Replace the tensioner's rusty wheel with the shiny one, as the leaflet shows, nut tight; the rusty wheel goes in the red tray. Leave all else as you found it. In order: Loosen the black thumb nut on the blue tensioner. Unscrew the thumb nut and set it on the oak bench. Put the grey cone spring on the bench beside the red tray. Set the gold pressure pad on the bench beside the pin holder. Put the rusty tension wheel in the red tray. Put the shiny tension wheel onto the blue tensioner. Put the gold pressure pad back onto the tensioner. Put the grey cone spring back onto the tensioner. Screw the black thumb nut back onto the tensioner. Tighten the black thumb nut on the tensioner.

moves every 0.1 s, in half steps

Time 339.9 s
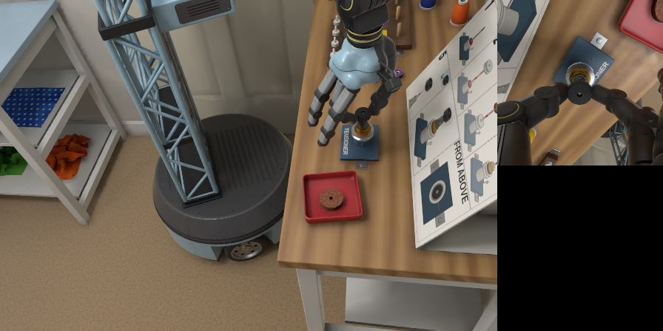C550 R533665417500600500405500468024t500474675i530601674m500522678r470595676e494515491

R501498502500532500500
R501498502500532500500
R501498502502528499500
R501498502502520499500
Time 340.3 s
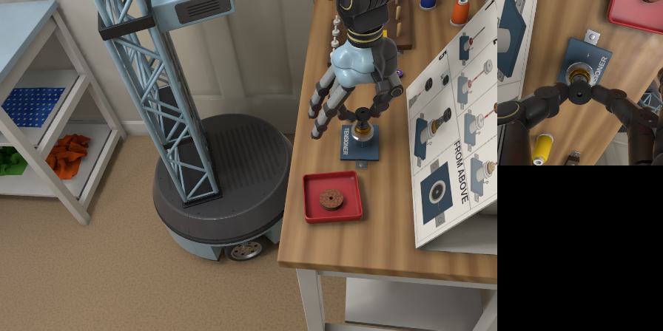C550 R533665417500600500401500489024t500475675i530601674m500522678r470595676e496516493

R501498502500514500500
R501498502500512500500
R501498502500512500500
R500498500500512500500
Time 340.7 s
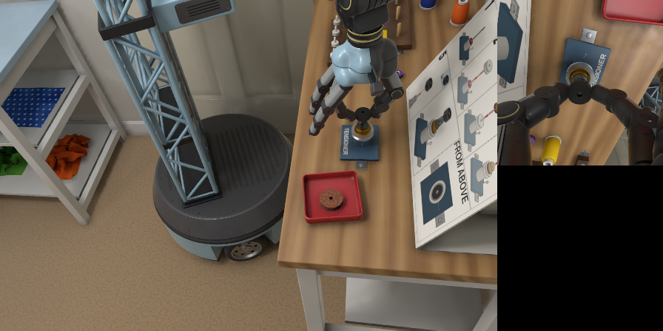C550 R533665417500600500400500497024t500475675i530601674m500522678r470595676e497516493

R500498500500512500500
R500498500500512500500
R500498500500512500500e496498498
R501498502500512500500
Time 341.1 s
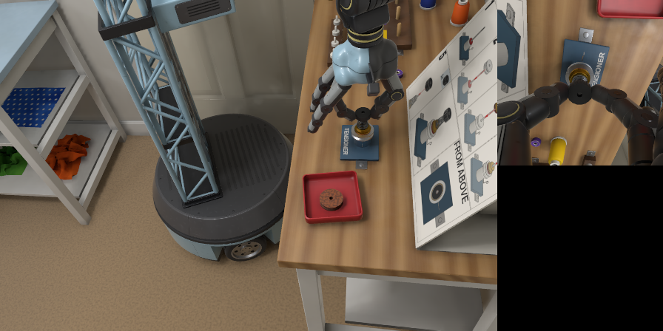C550 R533665417499600500400499504024t500475675i530601674m500522678r470595676e498516494

R500500500500498500500e501500502
R500500500
hold
hold
